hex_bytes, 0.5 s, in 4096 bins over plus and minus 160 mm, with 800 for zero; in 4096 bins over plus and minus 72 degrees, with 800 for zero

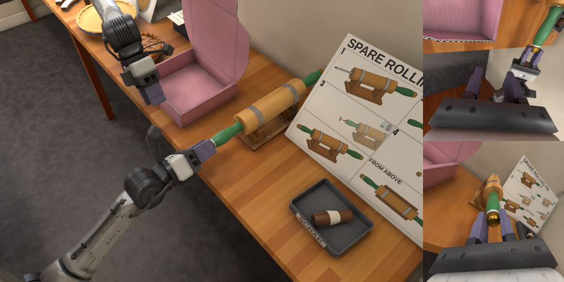R -24 599 429, 78 0 62, 41 -76 -51, 24. L -159 559 559, 36 82 -45, 51 -58 -64, 42. Base. Camera 683, -2 80 60, 100 2 0

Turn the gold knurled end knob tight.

7FD7FE7FB7FA8057E294A8008008008008008008E7800800800
